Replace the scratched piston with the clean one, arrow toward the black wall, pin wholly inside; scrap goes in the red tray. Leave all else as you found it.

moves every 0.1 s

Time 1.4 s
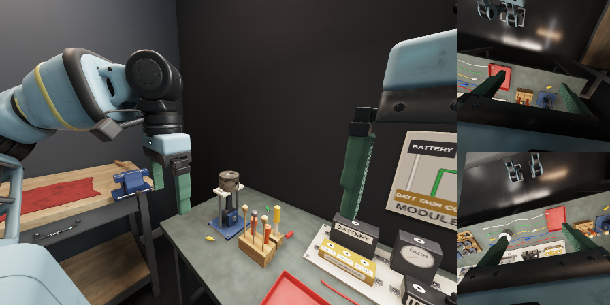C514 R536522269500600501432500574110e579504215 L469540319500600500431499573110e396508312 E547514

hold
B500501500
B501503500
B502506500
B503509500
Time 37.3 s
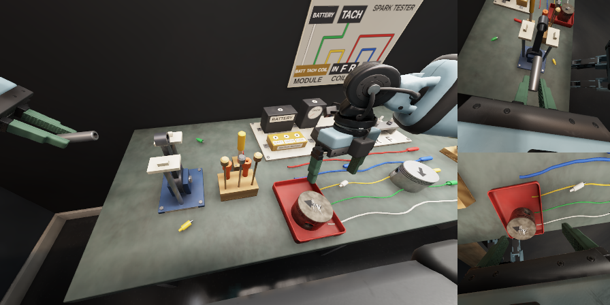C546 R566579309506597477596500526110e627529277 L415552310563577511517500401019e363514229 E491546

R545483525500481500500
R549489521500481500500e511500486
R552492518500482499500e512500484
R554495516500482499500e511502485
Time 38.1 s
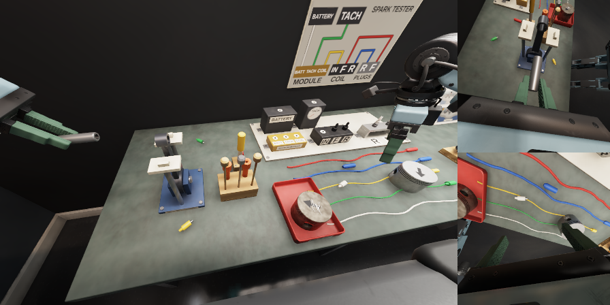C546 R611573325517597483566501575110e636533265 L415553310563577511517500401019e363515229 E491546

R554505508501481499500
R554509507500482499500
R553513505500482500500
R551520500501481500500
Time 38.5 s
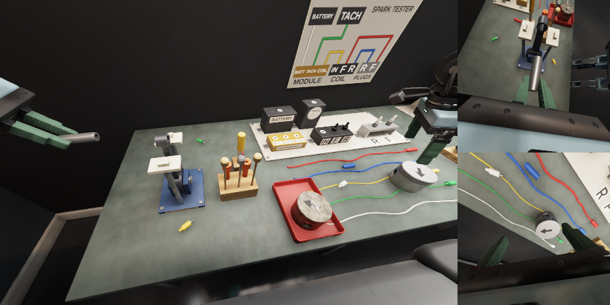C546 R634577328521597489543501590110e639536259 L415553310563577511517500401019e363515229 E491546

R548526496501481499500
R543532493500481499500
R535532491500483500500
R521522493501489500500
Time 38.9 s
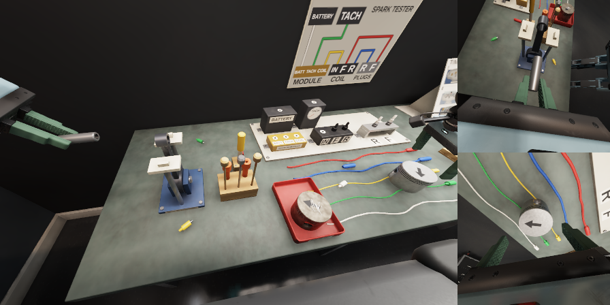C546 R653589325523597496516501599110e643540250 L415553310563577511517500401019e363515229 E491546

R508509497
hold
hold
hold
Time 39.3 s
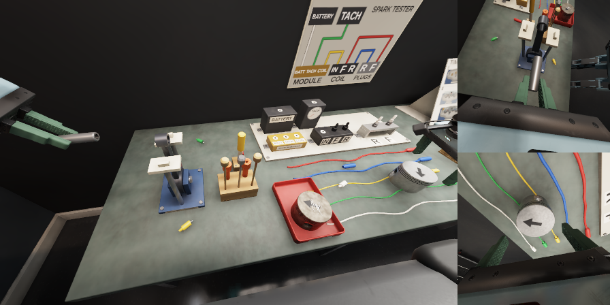C546 R655592325524597497513500599110e643541249 L415553310563577511517500401019e363515229 E491546

hold
hold
R500509504
R501520507
R501528505
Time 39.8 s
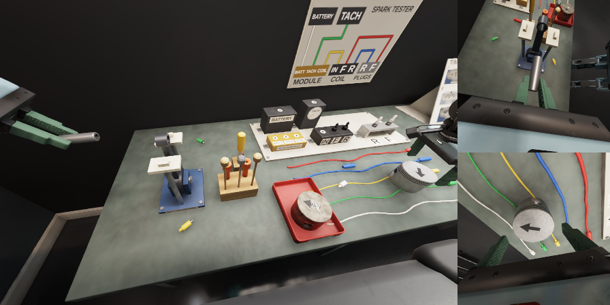C546 R655597327524597497513500599110e643541250 L415553310563577511517500401019e363515229 E491546

R500529502
R500523500
R500515500
R500508500
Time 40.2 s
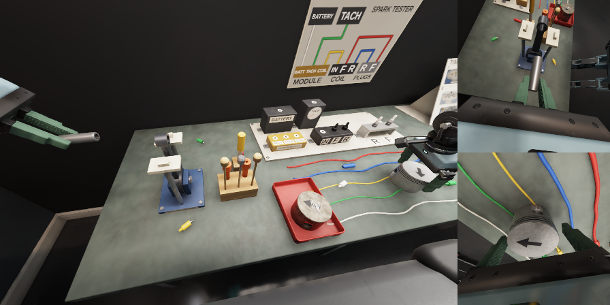C546 R655607327524597497513500599110e642542251 L415553310563577511517500401019e363515229 E491546

hold
hold
R500499500500499500460
R500499500500499500460
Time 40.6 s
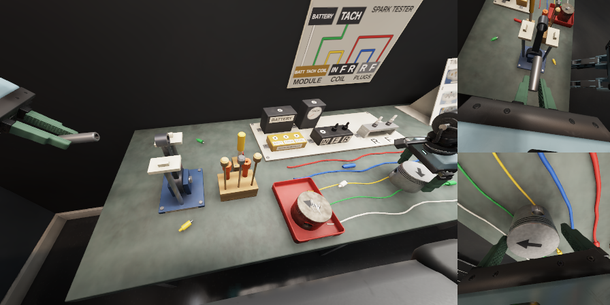C546 R655607327524597497512500599099e642542251 L415553310563577511517500401019e363515229 E491546

R500500500500500500460
R500500500500500500460
R500500500500500500490
R500500500500500500490
R500500500500500500490
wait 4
R500478500
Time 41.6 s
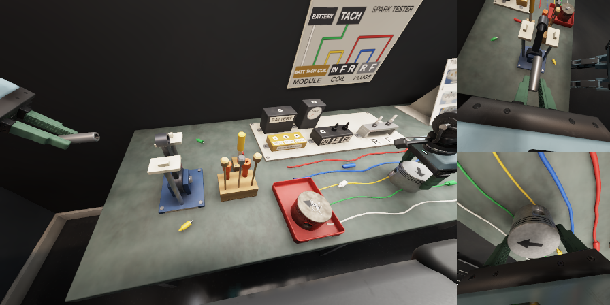C546 R655607327524597497512500599089e642542251 L415553310563577511517500401019e363515229 E491546

R498456501500501500500
R489449504500506500500
R478455507500511500500
R467461510500514499500
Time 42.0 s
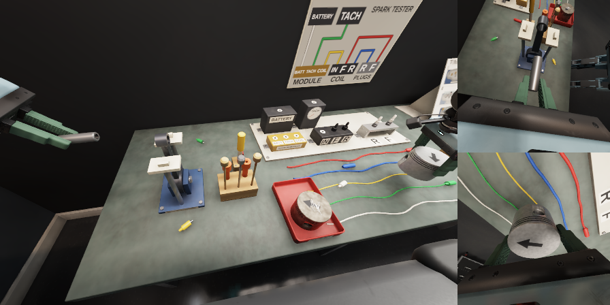C546 R651588328523597495521500598089e642540253 L415553310563577511517500401019e363515229 E491546

R460466511500517499500
R457470511500518500500
R455472510500517500500e486488525
R453476509499517500500e485487524
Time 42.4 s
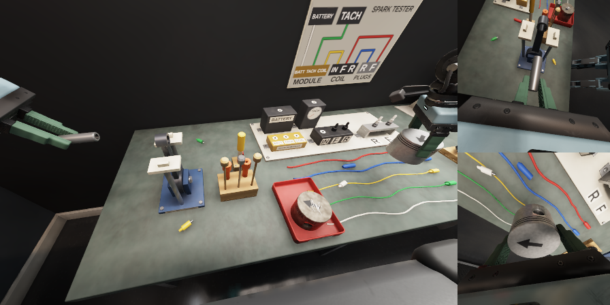C546 R632575332522597489546500589089e637536264 L415553310563577511517500401019e363515229 E491546

R451478508500518500500e484489525
R451481506500518500500e484490522
R449483505500517500500e482487523
R449486504500517499500e481483521
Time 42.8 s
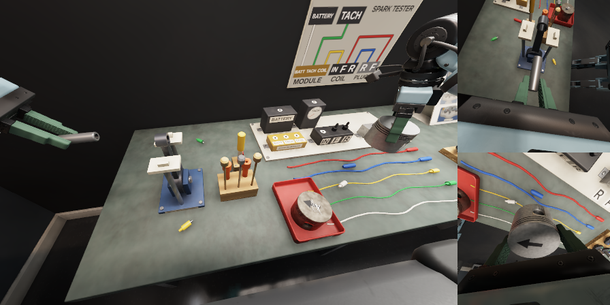C546 R610566335518597484568500574089e629530274 L415553310563577511517500401019e363515229 E491546

R448488504500518500500e480480519
R447488503500518500500e479479517
R447489501500518500500e478479516
R447490500501518500500e478482515
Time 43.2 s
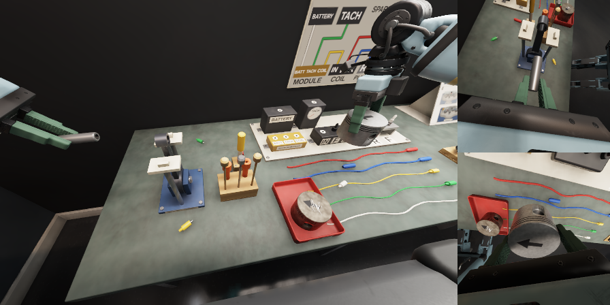C546 R587562336513597479585500552089e620522282 L415553310563577511517500401019e363515229 E491546

R448491500500517500500
R447492499500517500500
R446492499500518500500
R447492498500518500500
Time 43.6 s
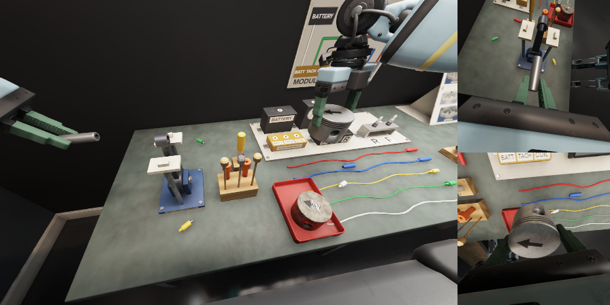C546 R564558335507597477596500528089e609517290 L415553310563577511517500401019e363515229 E491546

R447492497500518500500
R448491496501517500500e473489511
R448491496501517500500e472489510
R447491495500518500500e469489510
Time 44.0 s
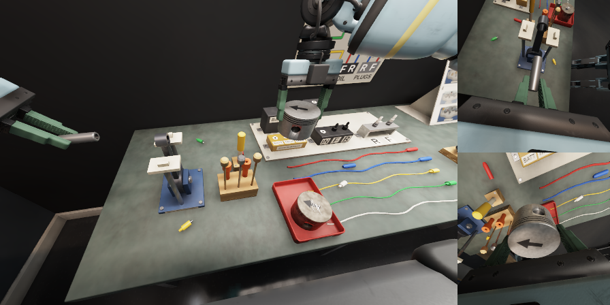C546 R540555334501597476600500501089e597513295 L415553310563577511517500401019e363515229 E491546

R447491494500518500500e469489508
R447490494500518500500e468490507
R448490494500517500500e468491505
R448490493501518500500e467491504
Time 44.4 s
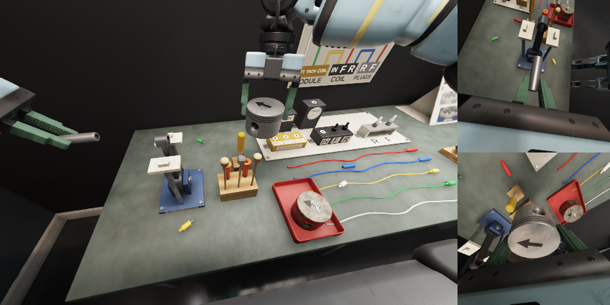C546 R517551331494597476597499474089e582509299 L415553310563577511517500401019e363515229 E491546

R448489492501518500500e466490502
R448489491500518501500e465493502
R449490490500517501500e465495501
R449490490500517500500
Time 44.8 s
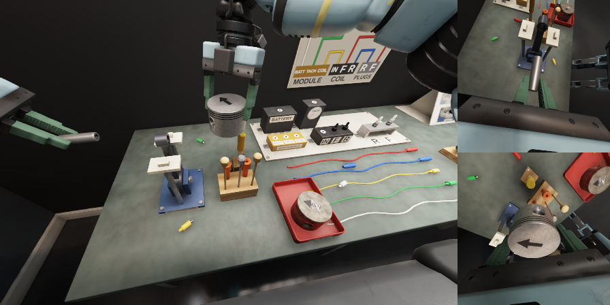C546 R494547327488597479586500449089e567506300 L415553310563577511517500401019e363515229 E491546

R448489488500518500500
R449491487501518500500
R451492486501517500500
R452495485500517500500
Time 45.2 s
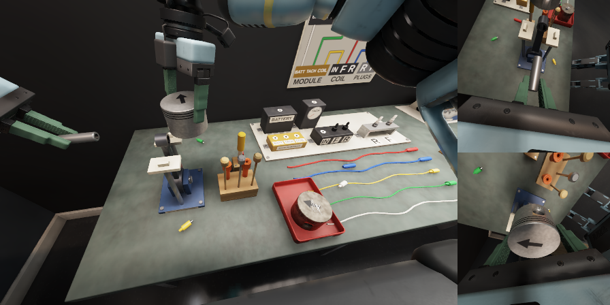C546 R471543321483597483569500428089e549502297 L415553310563577511517500401019e363515229 E491546

R457498485500516500500
R473499489500510501500
R489498496
hold
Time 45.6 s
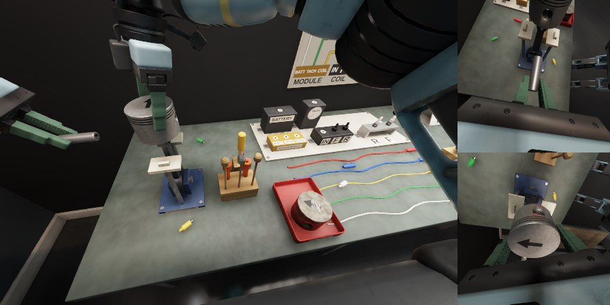C546 R459543317480597486557500418089e540502294 L415553310563577511517500401019e363515229 E491546

R501499500500500500500
hold
hold
hold
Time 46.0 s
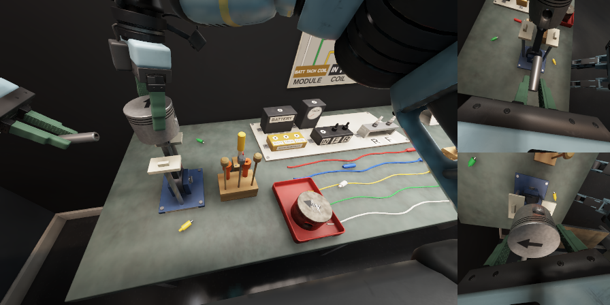C546 R459543317480597486557500418089e540502294 L415553310563577511517500401019e363515229 E491546

hold
R500503500
R500508500
R500514500
R500519500
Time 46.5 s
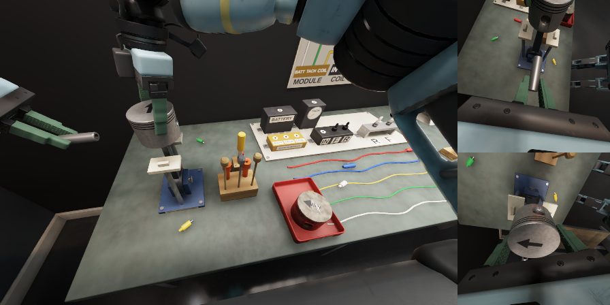C546 R458547317480597486557500418089e540503295 L415553310563577511517500401019e363515229 E491546

R500522500
R501521500
R501516500
R500511500
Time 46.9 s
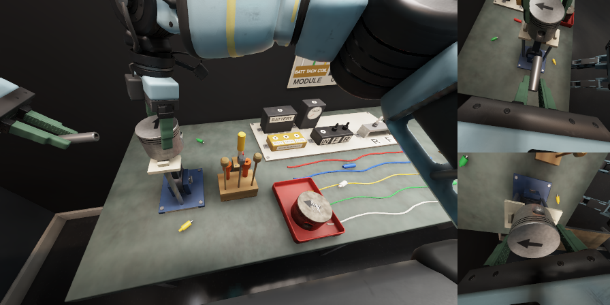C546 R459556317480597486557500418089e542506297 L415553310563577511517500401019e363515229 E491546

R500506500
R500503499
hold
hold
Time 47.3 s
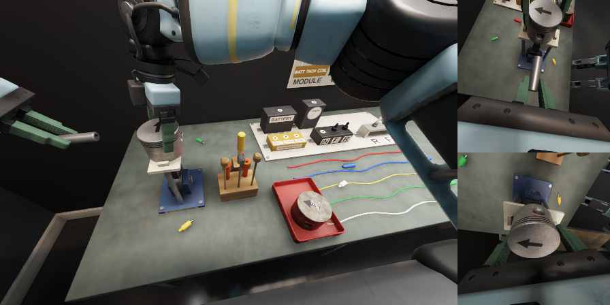C546 R458558317479597487557501418089e542507298 L415553310563577511517500401019e363515229 E491546

hold
R500503499499500499521
hold
hold
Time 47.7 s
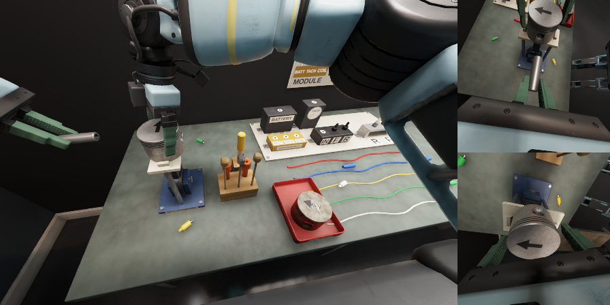C546 R458558317480597486557500418110e542507298 L415553310563577511517500401019e363515229 E491546

R500500500
hold
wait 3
R500488500 L509502502
R501466500 L525506505
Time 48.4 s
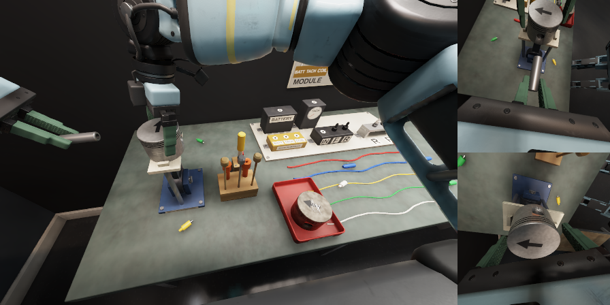C546 R458556317480597486557500418110e542507297 L416553310563577511517500401019e364514230 E491546

R510457500 L535509507
R524466499 L537510508500500499500
R538479498e537483499 L529508506
R548488497 L515504503
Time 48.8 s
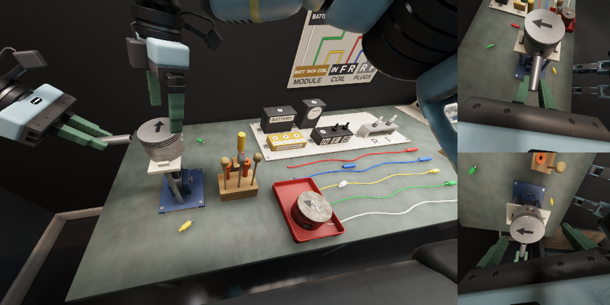C546 R468542316480597486557500418110e550499295 L431558313563577511517500401019e367512236 E491546

R552491496 L505501501
R553492496
R553492496e551505500
R551493496e549509498
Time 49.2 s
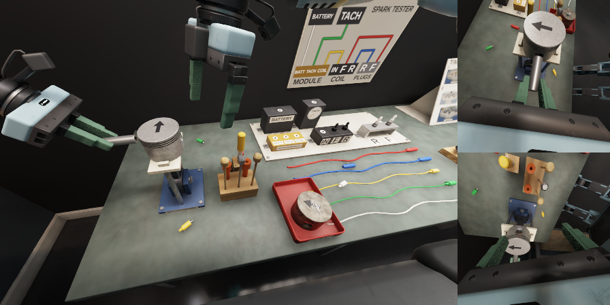C546 R491538315480597487557500418110e574498295 L432558314563577511517500401019e368511237 E491546

R539496498
R520498499
R506499499
hold
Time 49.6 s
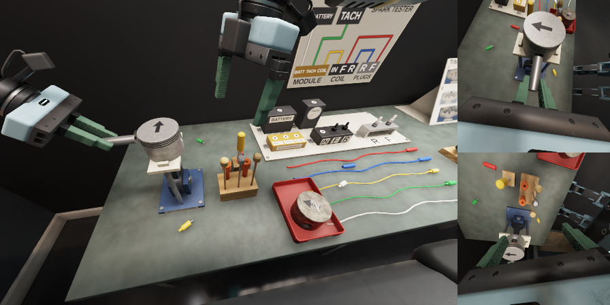C546 R502537314480597486557500417110e584499294 L432558314563577511517500401019e368511237 E491546

hold
hold
hold
hold
L502505500
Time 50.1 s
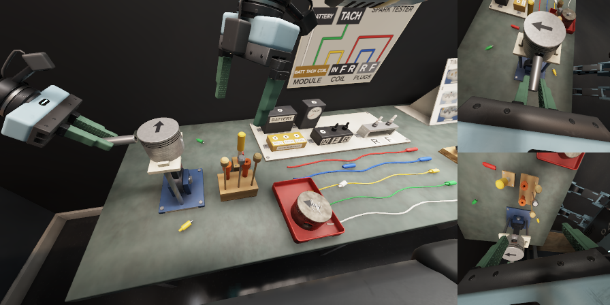C546 R502537314480597486557500418110e584499294 L432558314563577511517500401019e368511237 E491546

L504510501
L506508501
L507502501
L508500501
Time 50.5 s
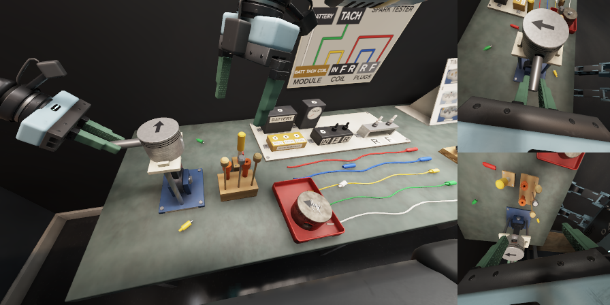C546 R502537314480597486557500418110e584499294 L435561314563577511517500401019e368512238 E491546

L509500501
L510500502
L512499502
L513500502
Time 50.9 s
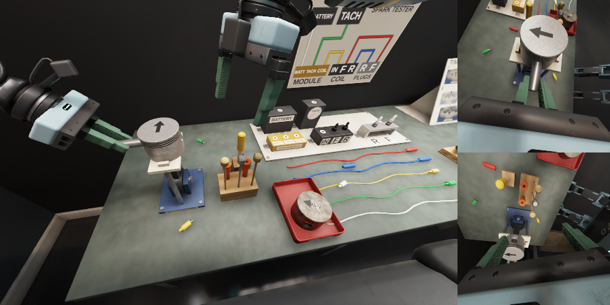C546 R502537314480597486557500418110e583499294 L440561315563577511517500401019e370510241 E491546

L513500502
L511500502
L509500502
L506500501
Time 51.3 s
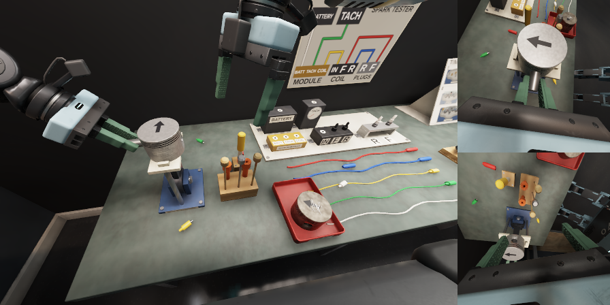C546 R502537314480597486557500418110e584499294 L444561316563577511517500401019e372509243 E491546

L504500501
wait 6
L499500501
hold
hold
L500500501500500500521
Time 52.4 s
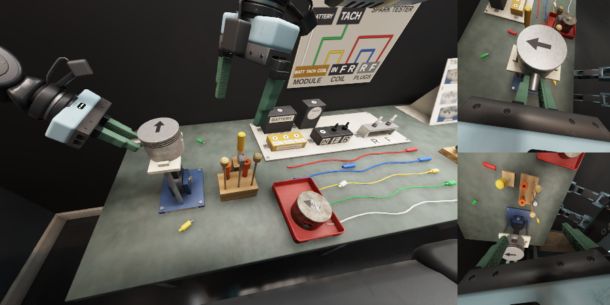C546 R502537314480597486557500418110e583499294 L445561316564576511517500401019e372509244 E491546

hold
hold
hold
L497500499
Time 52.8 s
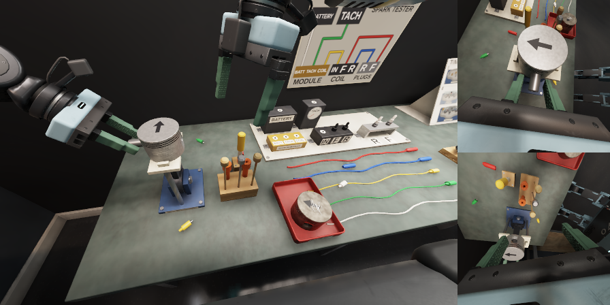C546 R502537314480597486557500418110e583499294 L445561316564576511516500401040e372509244 E491546

L483500497
L471500497
L475499508
L489498520
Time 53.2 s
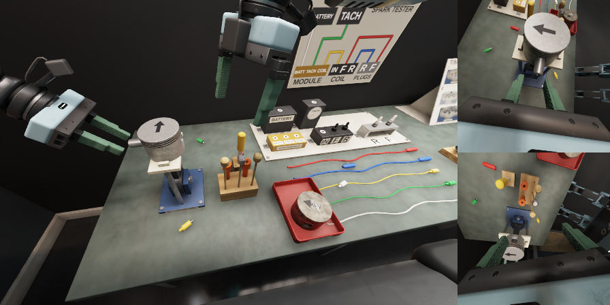C546 R502537314480597486557500418110e584499294 L436561317564576511517500401040e370511241 E491546

L503499517
L511500508
L513500502e503501506
L513500501e502504506
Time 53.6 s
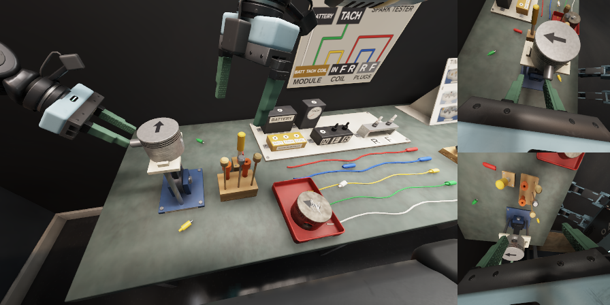C546 R502537314480597486557500418110e583499294 L439560322564576511516500401040e373511246 E491546

L513500502e503503507
R500500501 L513500503e503503507
L511500502
L508500501
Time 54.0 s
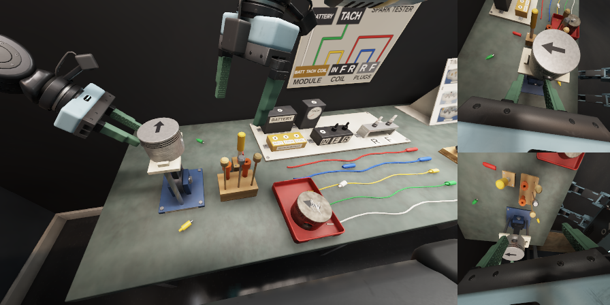C546 R502537314480597486557500418110e583499294 L444561323563577511517500401040e374512249 E491546

L506499501
L505500501e501503503
L504500500e499505502
L503500500e499505502
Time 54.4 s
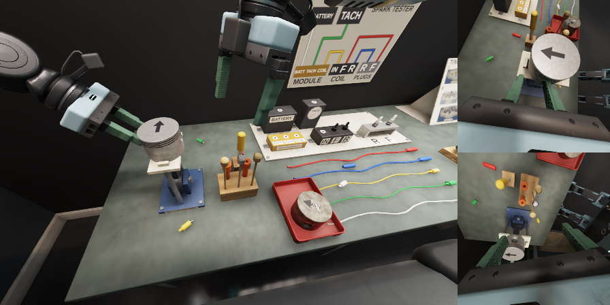C546 R502537314480597486557500418110e583499294 L446560323563577511517500401040e374512250 E491546

Le499503501
hold
hold
hold
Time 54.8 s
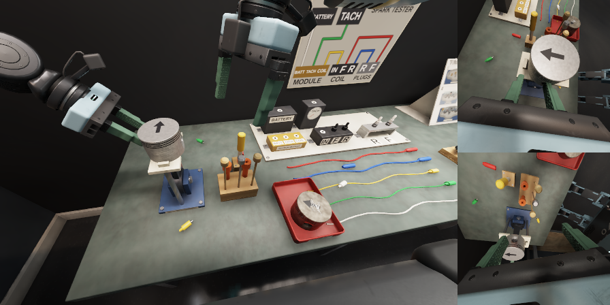C546 R502537314480597486557500418110e583499294 L446561323563577511517500401040e374514250 E491546

L490500499
L480498497500500500540
L474488496500500500540
L473477496500500500540
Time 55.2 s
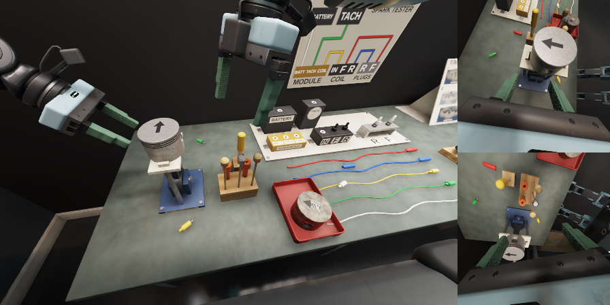C546 R502537314480597486557500418110e584499294 L438557322564576511517500401070e372514247 E491546

L473472496500500500540
L473472496500500500533
L473472496
L475475496
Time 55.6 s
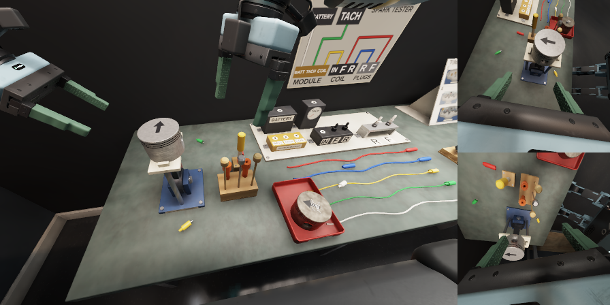C546 R502537314480597486557500418110e583499294 L426545320564576511517500401093e369512241 E491546

L485485497
L494493499
hold
hold
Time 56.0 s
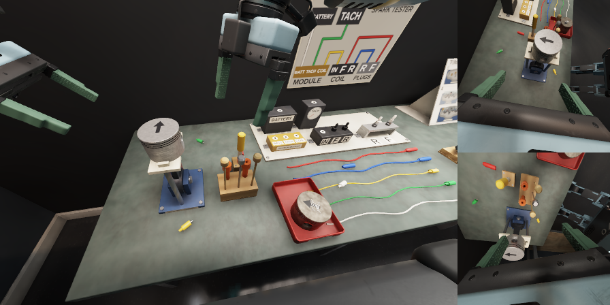C546 R502537314480597486557500418110e583499294 L423542319564576511517500401110e369511239 E491546

hold
hold
hold
hold
